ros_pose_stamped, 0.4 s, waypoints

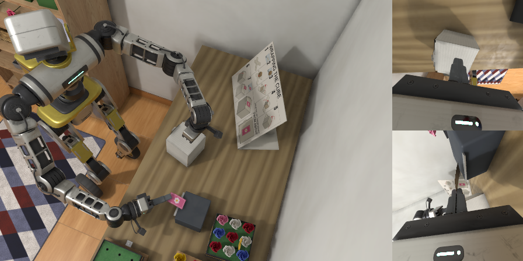R 610 -90 111, 48 87 -15, -20 -6 -98, 0. L 549 147 180, -14 1 -99, -4 -100 0, 0. Base. Camera 872 -333 1290, -26 41 -88, 80 60 4
right_pose: {position: {x: 0.6101, y: -0.0902, z: 0.1109}, orientation: {x: -0.719, y: 0.243, z: -0.114, w: 0.642}}
right_gripper: {position: 0.0002}
left_pose: {position: {x: 0.5485, y: 0.1471, z: 0.1801}, orientation: {x: -0.997, y: 0.021, z: 0.071, w: 0.003}}
left_gripper: {position: 0.0000}
base: {forward: 0.0000, left: 0.0000, turn_left: 0.000}

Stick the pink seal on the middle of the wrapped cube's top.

right_pose: {position: {x: 0.5420, y: 0.0277, z: 0.1770}, orientation: {x: -0.711, y: 0.336, z: -0.113, w: 0.607}}
right_gripper: {position: 0.0000}
left_pose: {position: {x: 0.5489, y: 0.1473, z: 0.1796}, orientation: {x: -0.997, y: 0.020, z: 0.072, w: 0.002}}
base: {forward: 0.0002, left: 0.0001, turn_left: 0.001}
